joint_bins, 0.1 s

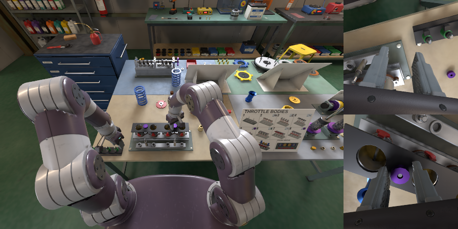R joints -23 35 29 78 0 38 -12, 469 -19 909, 0 0 -100, -57 82 0, 37. L joints 21 9 37 114 0 20 -45, 332 292 935, 0 0 -100, 42 91 0, 38. Torso joints 736. Base. Head 0 52. Camera 18 1 1604, 61 0 -79, 0 -100 0

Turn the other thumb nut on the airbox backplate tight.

128 128 128 128 128 128 86 101 128 128 128 128 128 128 128 104 128 128 128 128 128 128
